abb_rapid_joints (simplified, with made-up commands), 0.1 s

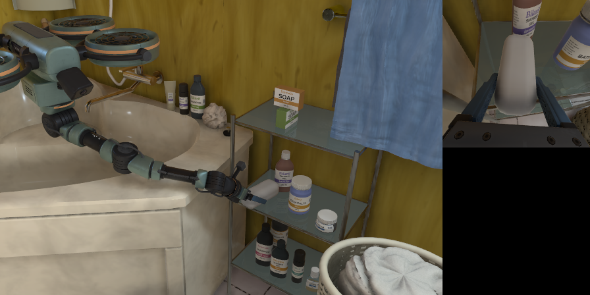R joints -13 79 -88 31 131 -52 111, 566 472 29, -3 80 -60, 100 4 0, 66. Torso joints 153. Camera 1425 -414 884, -67 57 -47, 64 77 1
MoveAbsJ [-12.8,78.5,-87.6,30.9,131.0,-52.1,110.8], v10, fine, tool0;
g_MoveTo 65.9;
Set_torso [152.9];

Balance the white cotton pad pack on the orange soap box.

MoveAbsJ [-11.8,78.8,-87.8,32.4,130.7,-51.9,111.5], v60, fine, tool0;
g_MoveTo 64.7;
